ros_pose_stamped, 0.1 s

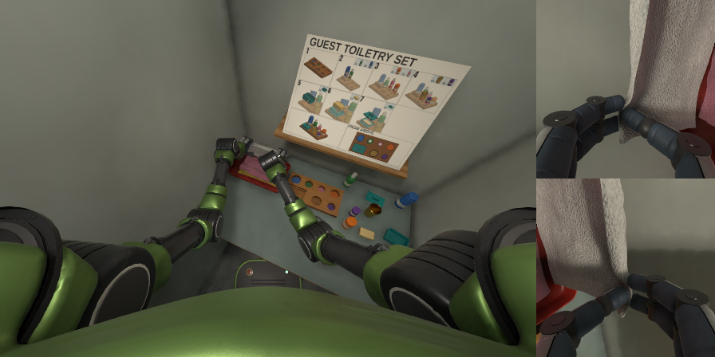R 676 -75 955, 83 -37 -43, 39 -17 90, 0, tips 0 -6 141, 12 10 145, -12 9 145. L 756 106 954, 83 -37 -43, -39 17 -90, 0, tips 0 5 141, 12 -9 145, -12 -9 144. Base. Head 0 60. Camera 102 1 1710, 49 0 -87, 0 -100 0
right_pose: {position: {x: 0.6763, y: -0.0750, z: 0.9548}, orientation: {x: 0.708, y: 0.461, z: 0.292, w: 0.449}}
right_gripper: {position: 0.0000}
right_thumb: {thumb_x: 0.0000, thumb_y: -0.0057, thumb_z: 0.1414}
right_index: {index_x: 0.0115, index_y: 0.0099, index_z: 0.1454}
right_middle: {middle_x: -0.0115, middle_y: 0.0094, middle_z: 0.1453}
left_pose: {position: {x: 0.7560, y: 0.1058, z: 0.9540}, orientation: {x: -0.459, y: 0.709, z: -0.450, w: 0.290}}
left_gripper: {position: 0.0000}
left_thumb: {thumb_x: 0.0000, thumb_y: 0.0054, thumb_z: 0.1410}
left_index: {index_x: 0.0115, index_y: -0.0091, index_z: 0.1453}
left_middle: {middle_x: -0.0115, middle_y: -0.0091, middle_z: 0.1445}
base: {forward: 0.0000, left: 0.0000, turn_left: 0.000}
head: {pan: 0.002, tilt: 1.051}

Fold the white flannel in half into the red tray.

right_pose: {position: {x: 0.6773, y: -0.0776, z: 0.9507}, orientation: {x: 0.710, y: 0.462, z: 0.288, w: 0.446}}
right_thumb: {thumb_x: 0.0000, thumb_y: 0.0125, thumb_z: 0.1308}
right_index: {index_x: 0.0115, index_y: -0.0092, index_z: 0.1360}
right_middle: {middle_x: -0.0115, middle_y: -0.0086, middle_z: 0.1363}
left_pose: {position: {x: 0.7581, y: 0.1037, z: 0.9514}, orientation: {x: -0.462, y: 0.712, z: -0.444, w: 0.287}}
left_gripper: {position: 0.0002}
left_thumb: {thumb_x: 0.0000, thumb_y: -0.0125, thumb_z: 0.1307}
left_index: {index_x: 0.0115, index_y: 0.0088, index_z: 0.1363}
left_middle: {middle_x: -0.0115, middle_y: 0.0080, middle_z: 0.1361}
head: {pan: 0.004, tilt: 1.051}
